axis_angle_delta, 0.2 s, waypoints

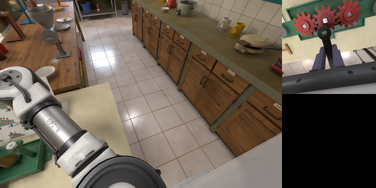R 528 529 245, 0 0 -100, -1 -100 0, 17. Base. Head -22 49. Camera 243 -29 685, 61 -25 -75, -37 -93 0

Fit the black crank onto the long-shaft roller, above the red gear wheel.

position: 0.1 -0.1 0.1; rotation: 0.23 0.57 0.79 0.2; gripper: 0.0
